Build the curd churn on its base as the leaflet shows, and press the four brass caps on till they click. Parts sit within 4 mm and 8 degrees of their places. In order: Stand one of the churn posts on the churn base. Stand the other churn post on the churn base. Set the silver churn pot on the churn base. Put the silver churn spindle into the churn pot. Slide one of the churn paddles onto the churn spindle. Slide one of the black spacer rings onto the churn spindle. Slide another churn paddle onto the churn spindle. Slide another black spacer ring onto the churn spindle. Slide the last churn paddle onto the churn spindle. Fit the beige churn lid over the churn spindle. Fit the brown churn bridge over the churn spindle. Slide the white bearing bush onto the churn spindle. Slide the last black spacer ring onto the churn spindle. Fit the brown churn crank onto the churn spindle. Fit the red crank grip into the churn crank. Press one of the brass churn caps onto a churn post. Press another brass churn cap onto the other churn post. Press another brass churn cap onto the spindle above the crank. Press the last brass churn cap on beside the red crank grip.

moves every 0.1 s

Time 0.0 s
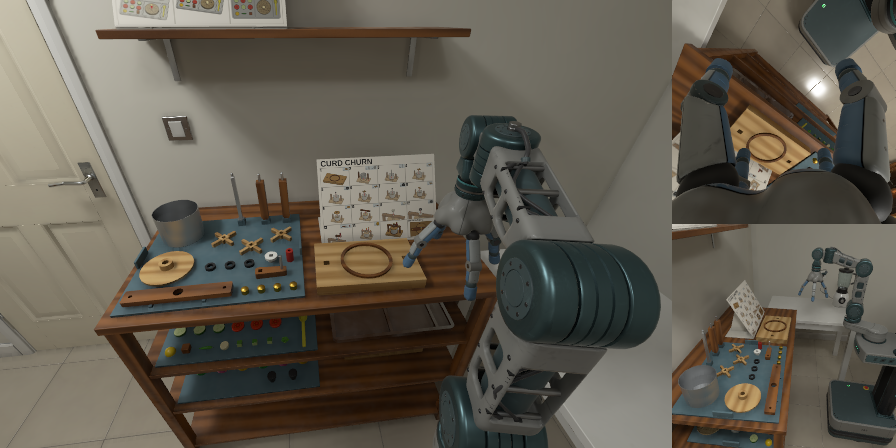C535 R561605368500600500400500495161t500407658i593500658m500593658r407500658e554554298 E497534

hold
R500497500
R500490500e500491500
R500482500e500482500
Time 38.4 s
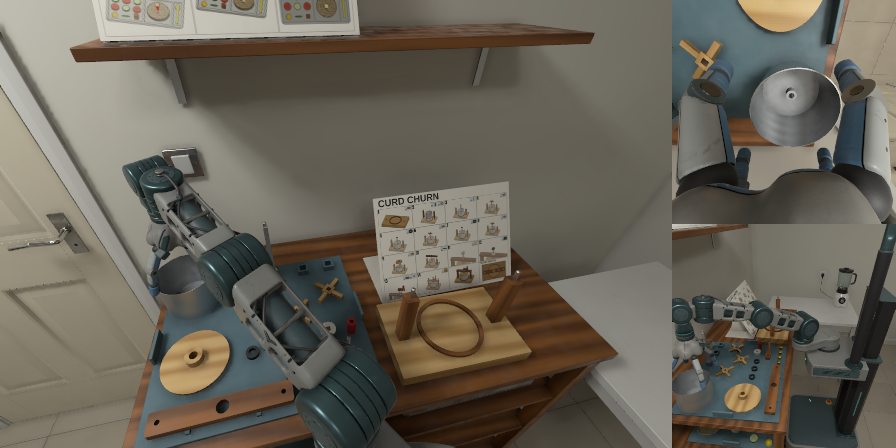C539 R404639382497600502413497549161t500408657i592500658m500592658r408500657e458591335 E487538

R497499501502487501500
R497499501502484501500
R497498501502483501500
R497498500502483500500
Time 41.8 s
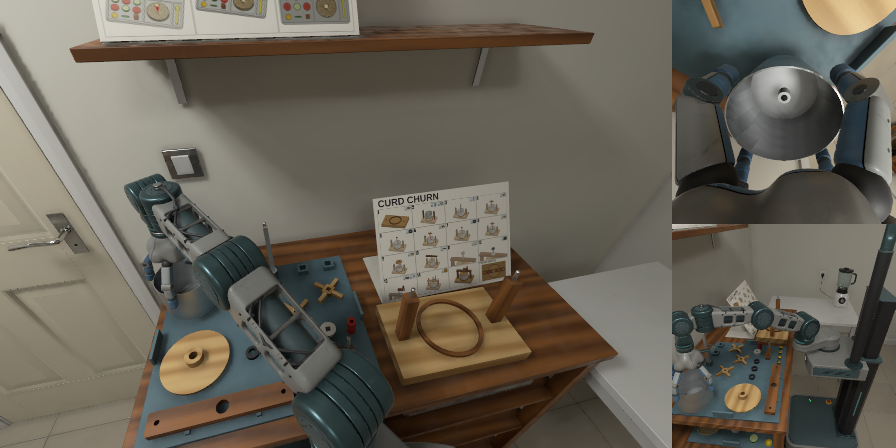C539 R399649383495600505400495494150t500416658i585500658m500585658r416500658e457592333 E487538

Rt500504500i496500500m500496500r505500500
Rt500504500i496500500m500496500r504500500
Rt500504500i496500500m500496500r504500500
Rt500499500i496500500r499500500
Rt500504501i494500501m500494501r507500501
Rt500514502i481500503m500481503r521500503
Rt500523501i467500502m500467502r535500501
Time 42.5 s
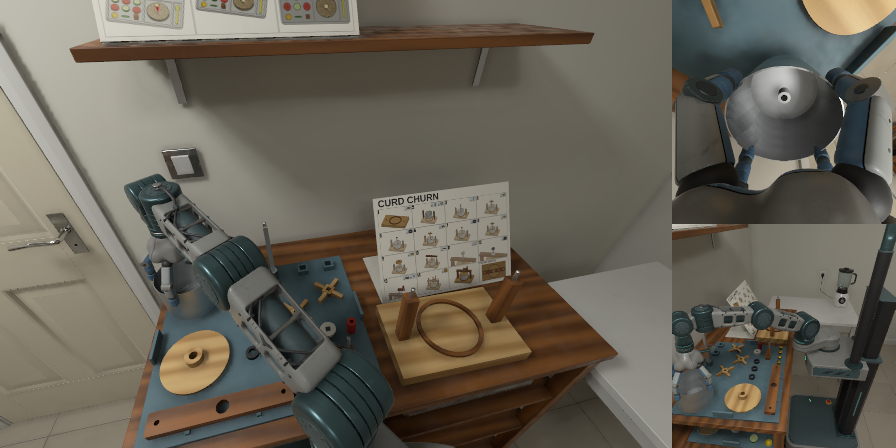C539 R399649383495600505400495494140t500421658i580500658m500580658r421500658e456592333 E487538

R500496500t500524502i464500502m500465502r536500501
R500488500t500523501
R502481499i465500501
R506478498
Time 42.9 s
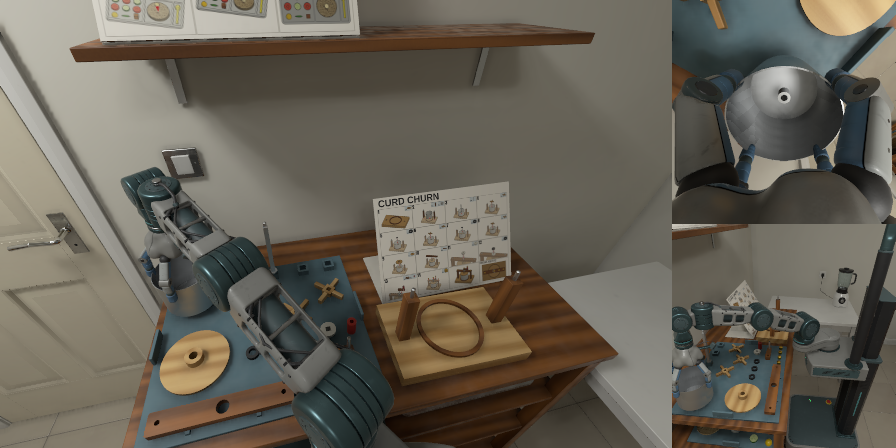C539 R399644383495600505400495494138t500422658i579500658m500579658r422500658e456593334 E487538

R514478497
R524480496
R533482494
R542482491500502500500
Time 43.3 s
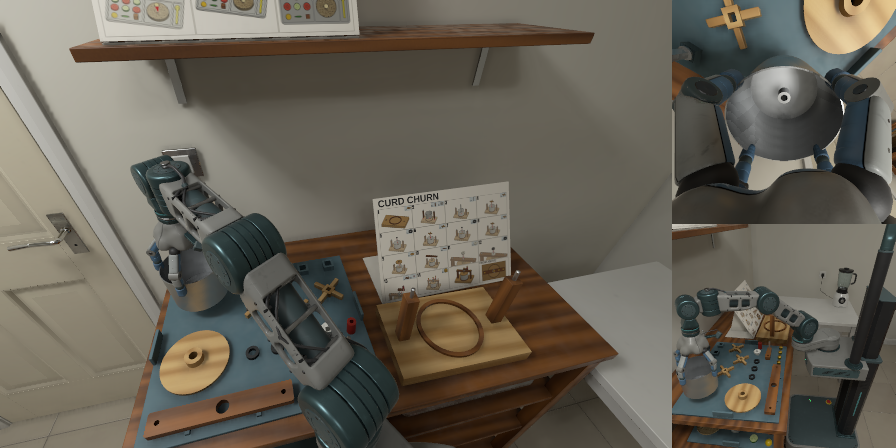C539 R410637381494600505400495494138t500422658i579500658m500579658r422500658e465578331 E487538

R550482490500503500500
R555483490500505499500
R556484492499507499500
R555484493499508499500
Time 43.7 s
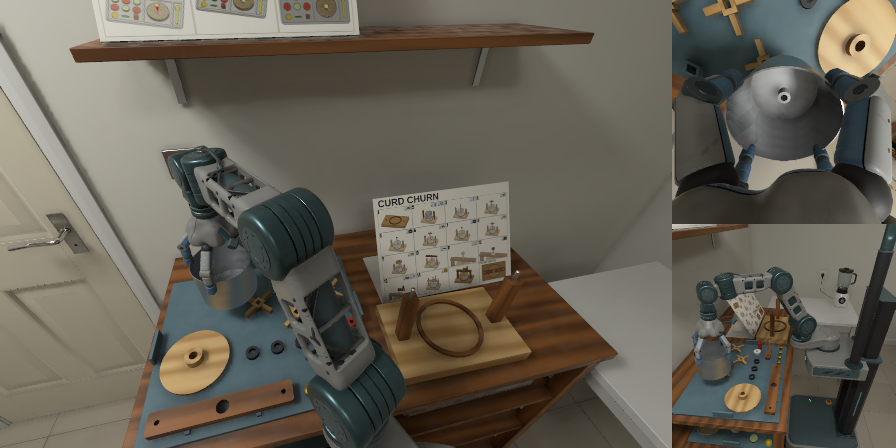C539 R433630378495600506400494502138t500422658i579500658m500579658r422500658e484562322 E487538

R556484494499510499500
R556484495499512500500e533485479
R556483496499513500500e531488480
R555483497499514499500
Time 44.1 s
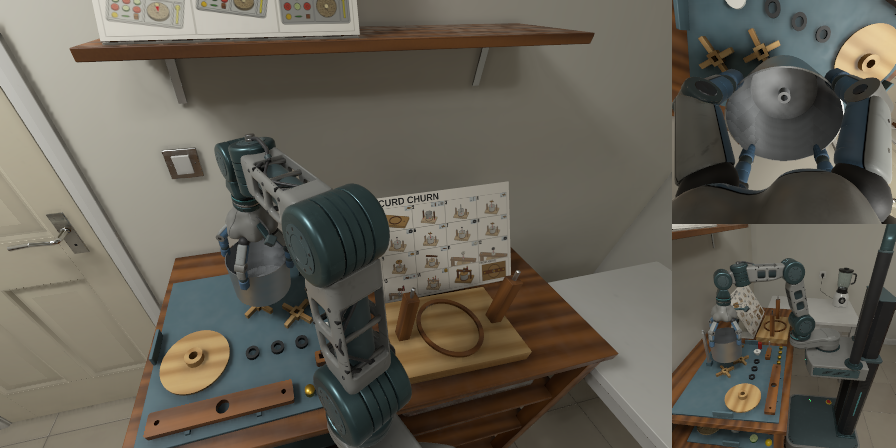C539 R456624376495600506402494519138t500422658i579500658m500579658r422500658e499555314 E487538

R556482498499515499500
R556482499499516500500
R555482500499517500500
R555482501499518499500
